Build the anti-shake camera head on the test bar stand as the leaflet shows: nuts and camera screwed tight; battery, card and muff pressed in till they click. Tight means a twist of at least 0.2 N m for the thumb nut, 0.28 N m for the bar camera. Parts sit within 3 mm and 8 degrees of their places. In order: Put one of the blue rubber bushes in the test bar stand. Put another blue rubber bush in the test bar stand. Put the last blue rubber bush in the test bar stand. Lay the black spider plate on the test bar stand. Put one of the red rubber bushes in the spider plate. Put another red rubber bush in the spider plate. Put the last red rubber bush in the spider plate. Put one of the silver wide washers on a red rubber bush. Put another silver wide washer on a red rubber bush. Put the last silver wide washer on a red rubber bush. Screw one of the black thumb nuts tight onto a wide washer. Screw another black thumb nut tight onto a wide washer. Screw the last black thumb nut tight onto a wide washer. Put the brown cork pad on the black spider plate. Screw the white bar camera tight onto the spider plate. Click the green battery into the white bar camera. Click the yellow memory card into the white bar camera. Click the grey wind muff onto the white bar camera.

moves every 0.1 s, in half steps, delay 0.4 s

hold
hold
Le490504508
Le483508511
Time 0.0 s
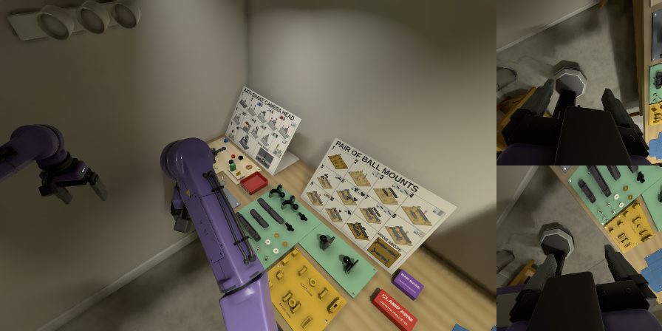C545 R471625326500600500599500510094e502607257 L376635354500600500599500511094e335595283

hold
hold
Le494506504
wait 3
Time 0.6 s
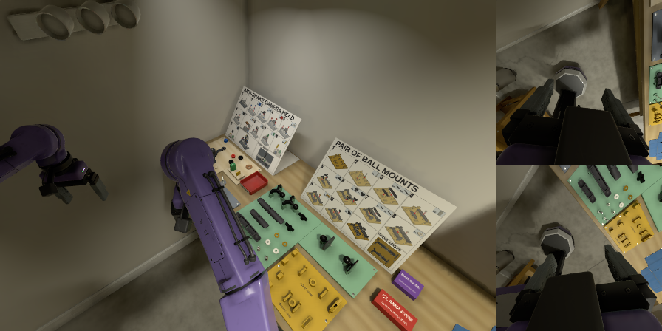C545 R471625326500600500599500510094e502607257 L376635354500600500599500510094e333596284

hold
B502500497
B508500486
B517500470
R502502502 B526499454
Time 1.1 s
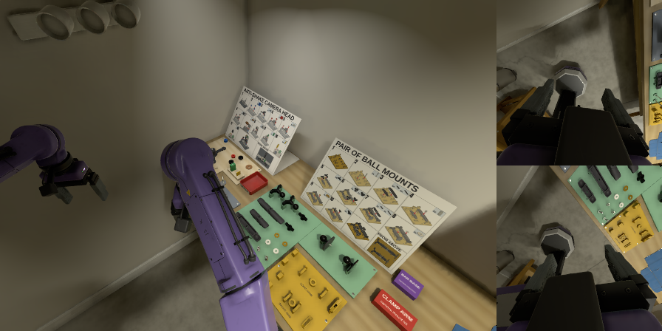C545 R471625326500600500599500510094e502607257 L376635354500600500599500511094e332597285

L506504506 B534498442
R506502502 B539498433
B542497430
B541497428
B539497433
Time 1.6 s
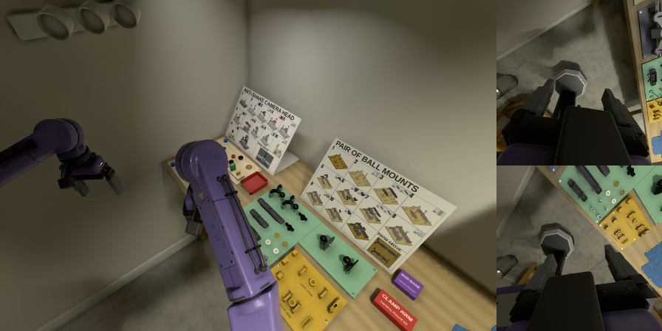C545 R480625324500600500600500501094e504607254 L389634362500600500600500501094e337597294

B534498443
B528499454
R496498500 B519499468
L494496498 B509500484
R494498498 B506500491
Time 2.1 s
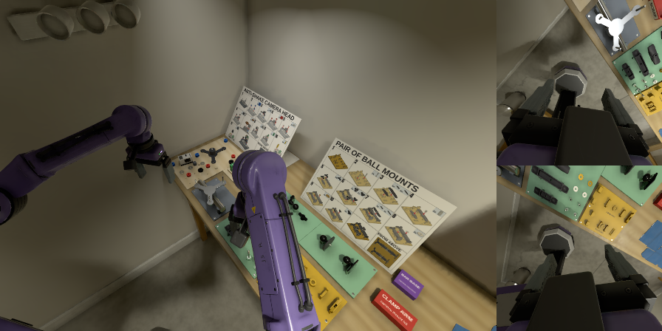C545 R505625316500600500597500476094e511607242 L426635376500600500597500476094e359597323

L492496496 B513499484
L498500500 B526499469
B537498457
B547498447
R508504504 L508504504 B555497436
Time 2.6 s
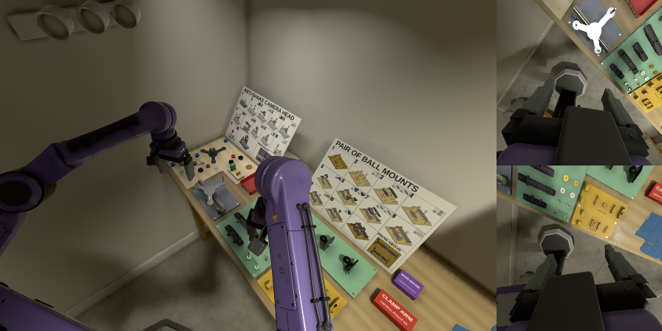C545 R513625312500600500594500467094e512607238 L439634378500600500594500467094e370597334

B560496429
R500498496 B563495423
B564495424
B564495426
B560496431
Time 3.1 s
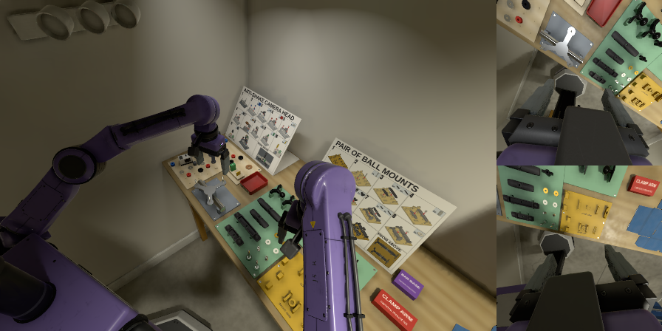C545 R532625308500600500587500450094e516607235 L472635387500600500587500450094e392597353

B554497438
B545497447
B536498457
B525499471
R494498500 L494498500 B513499486
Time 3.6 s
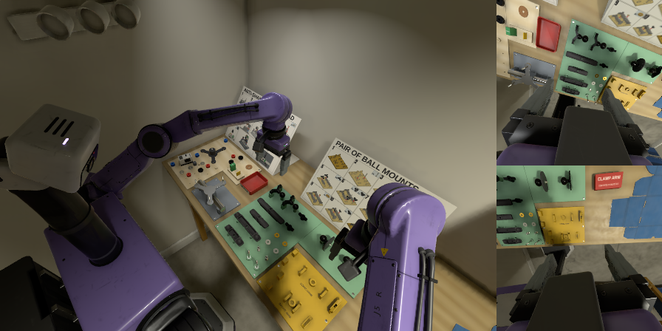C545 R559625294500600500568500427094e522607227 L524635387500600500568500427094e442597379

R494496504 L492498504
R492496504
hold
hold
hold
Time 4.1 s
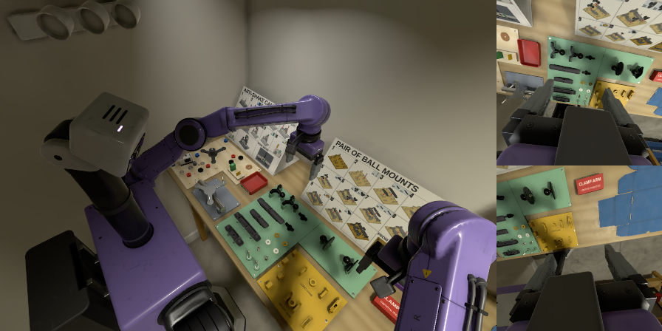C545 R566625288500600500561500421094e524607225 L541635383499600500561500421094e458597384

hold
hold
hold
hold
hold
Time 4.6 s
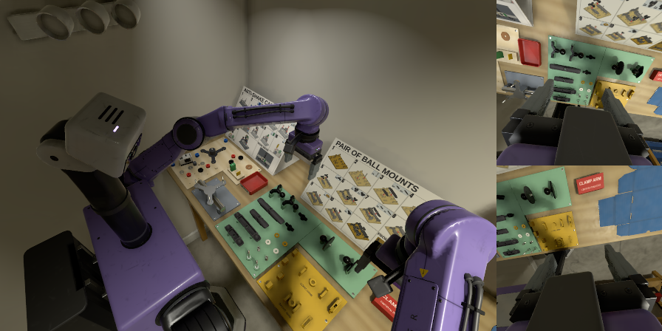C545 R566625288500600500561500421094e524607225 L540635383500600500561500421094e457597384

B500500500
R500504500 L500504500
R498516500e500518500 L498516500e500518500
R498534500e500536500 L498534500e500536500
R500552500e500552500 L500552500e500550500
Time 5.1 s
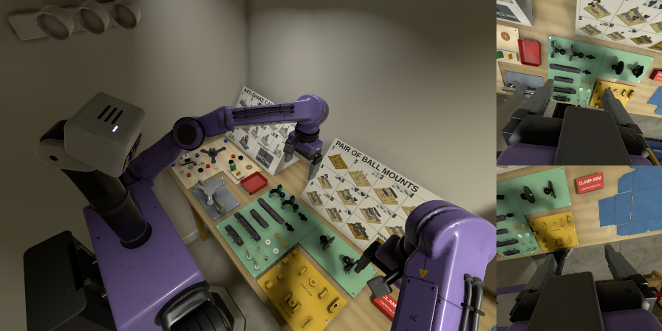C545 R565625288500600500561500421094e524607225 L540635383500600500561500421094e458597384

R502564500e502560498 L502566500e498550504
R502562500e502558498 L500562500e498550504
R500556500e500556500 L498556500e498550502
R498552500e500552500 L498550500e500552500
R498550502e500552500 L498550500e500552500
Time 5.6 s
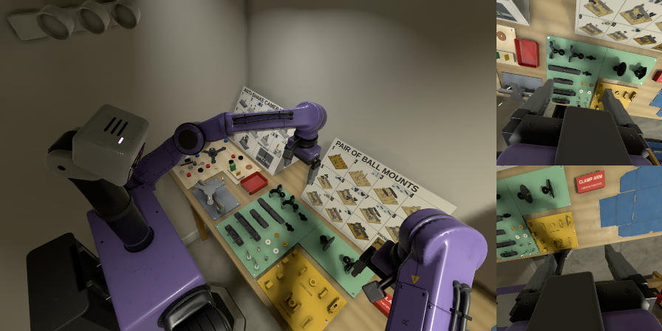C545 R565633288500600500561500421094e524614225 L540643383500600500561500421094e457603384

R500548502e500550502 L500550500e502552500
R500540500e498542504 L500540500e502554496
L500524500e504540496
R498508500 Le502520496
hold
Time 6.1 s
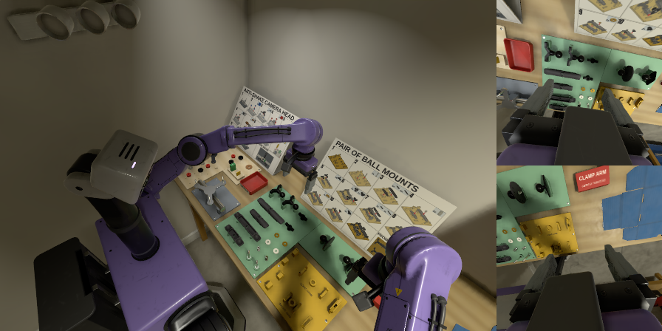C545 R565645288500600500561500421094e524626225 L540654383500600500561500421094e457614384

hold
hold
hold
L489494520
L474492541
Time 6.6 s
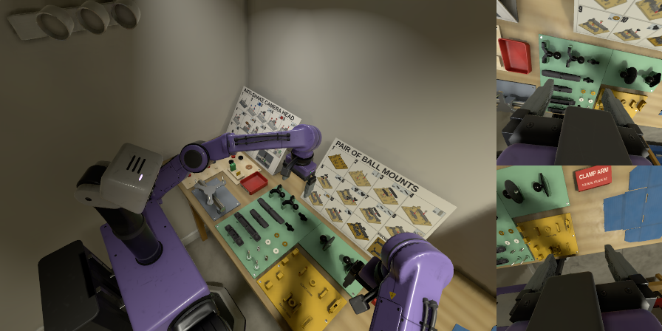C545 R565648288500600500561500421094e523629225 L540657383500600500561500421094e457619384

L455500572
L440518593
L431530607
L429534611500500500460e426480583
L429534609500500500460
L429534609500500500460
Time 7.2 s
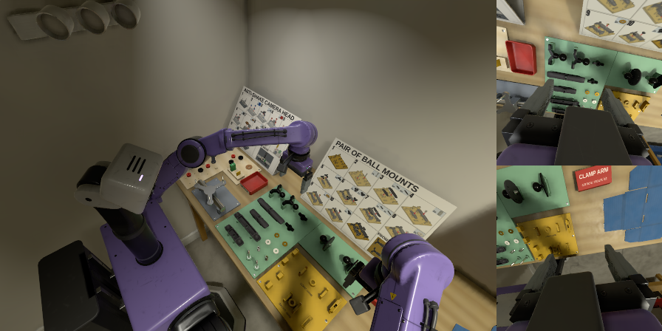C545 R565648288500600500561500421094e523629225 L536657389500600500561500421094e454616388

L431534611500500502476
L431534611e439510561
L431536611e441516559
L429536611e439520557
L429536611
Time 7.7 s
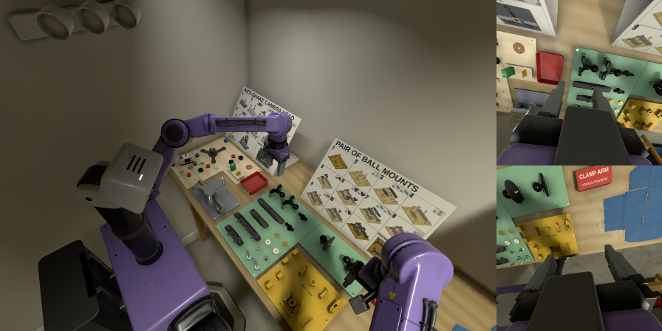C545 R565648288500600500561500421094e523630225 L522664412501600500561500421050e438611405

L429534611
L431534609
L431534609e452530540
L429536611e456534540
L429536611e460536536
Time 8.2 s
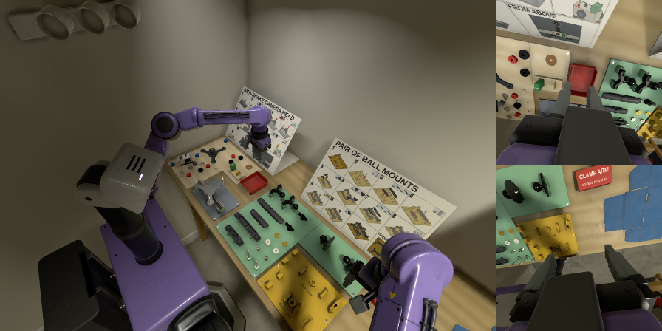C545 R565648288500600500561500421094e523630225 L507671436500600500561500421032e425614418

L429536611e467536530
L431534609502498500500e473536527
L431536611e479538525
L431534611e485540523
L429536611
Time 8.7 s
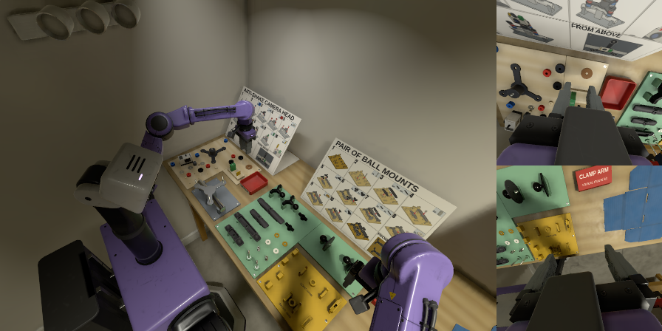C545 R565648288500600500561500421094e524629225 L490680462500600499561500421032e414622428

L429536609500500500500
L431534609
L433534605
L446534588
L461534562
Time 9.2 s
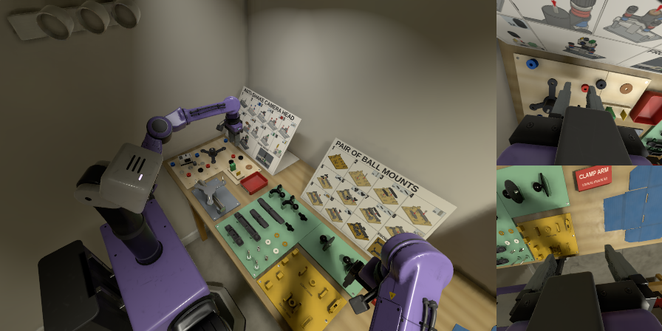C545 R565648288500600500561500421094e523629225 L475687486500600500562500421032e411631433

L480524535
hold
hold
hold
hold
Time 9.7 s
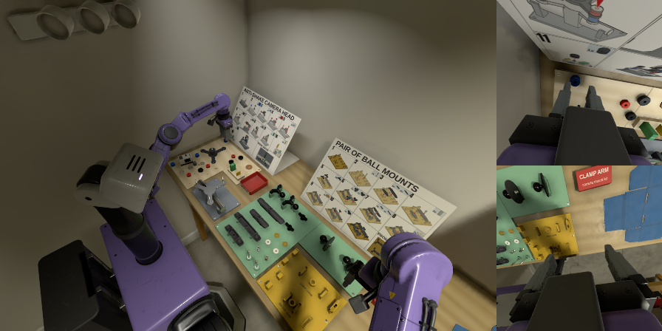C545 R565648288500600500561500421094e523630225 L463695505500600499562499421032e417642435

hold
hold
hold
hold
hold
hold
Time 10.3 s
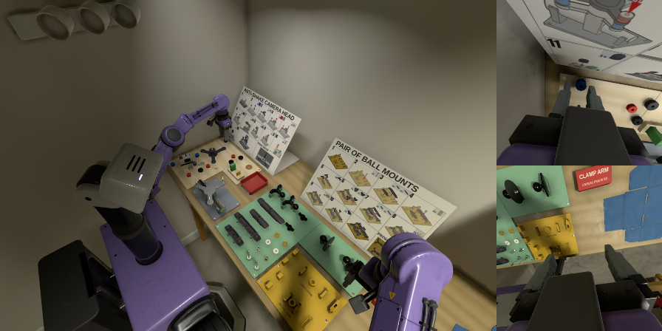C545 R565648288500600500561500421094e523629225 L463696506500600500562500421032e418642435

hold
L504512500
L506524498
L506530498
L502524498
L500514498
L500506498
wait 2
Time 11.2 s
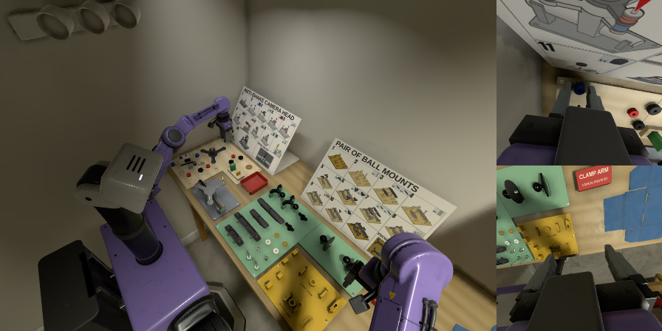C545 R565648288500600500561500421094e523629225 L464700506500600500562500421032e418643435

L500500500500500500486
hold
hold
hold
hold
L500500500500500500496
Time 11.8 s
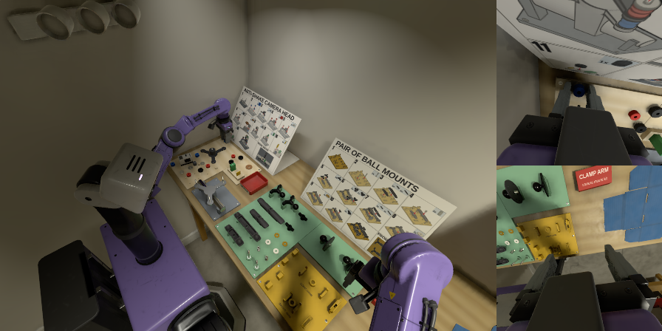C545 R565648288500600500561500421094e523629225 L464701506500600500562500421031e418643436

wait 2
L497478486
L493456470
L485446437e406440496
L476454405
L471462383
L470466372
L470468368
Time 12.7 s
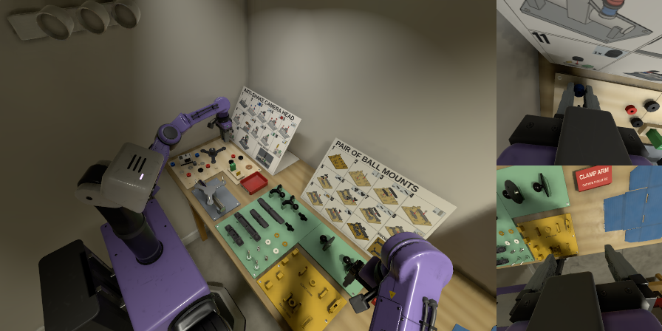C545 R565648288500600500561500421094e523629225 L463695502500600500562500421022e411637435

L470468368e401492477
L470468370e411502478
L470468370e421518482
L470468370e428536489
L470466370e438552495
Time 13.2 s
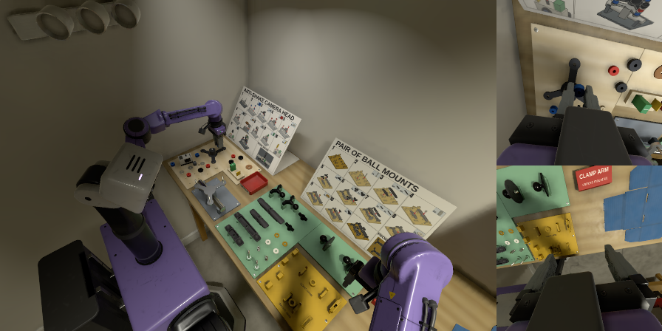C545 R565648288500600500561500421094e523629225 L457688478501600501562501421022e389630432

L470466370e450560500
L470466372e466558502
L468468372e474548501
L468466372e480538501
L468466372e488522499
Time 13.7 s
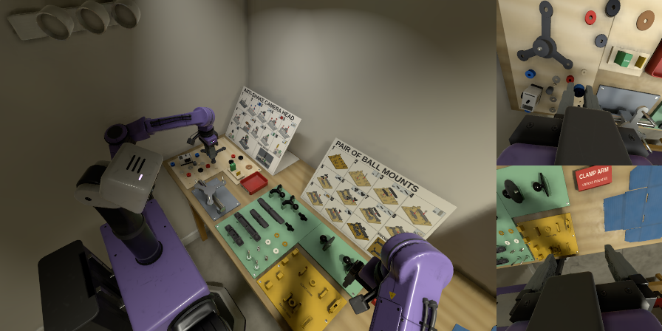C545 R565648288500600500561500421094e523629225 L451681450501600501562500421022e371635429

L470468374e496508500
L475480395e500506502
L482494421
L488504453
hold
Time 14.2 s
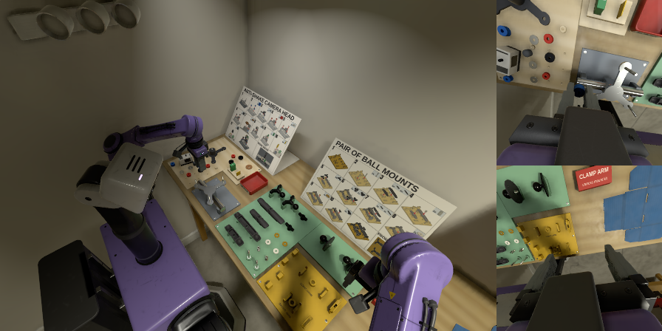C545 R565648288500600500561500421094e523629225 L444673420501600501562500421022e364645429

hold
hold
hold
hold
hold
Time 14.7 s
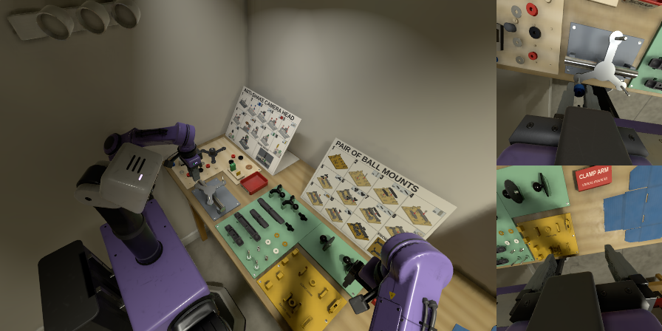C545 R565648288500600500561500421094e523629225 L441673410500600500562500421022e365646429

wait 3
L500502500
L500506500
L498510500
L498514500
L498514502
L498514502
L498514502
L498514500
